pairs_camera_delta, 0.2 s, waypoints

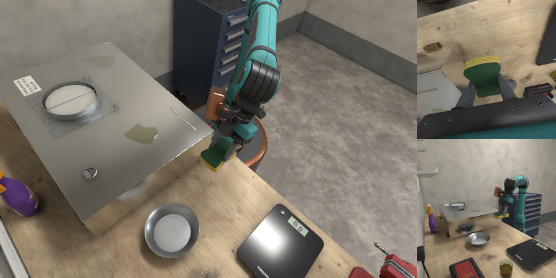R 32 35 661, -37 76 54, 70 61 -37, 45. Camera 1583, 12 -61 -78

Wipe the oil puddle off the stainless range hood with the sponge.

position x=-43 y=-31 z=-45 rotation rx=+0.0 ry=-0.1 rz=+0.2 grip=-3
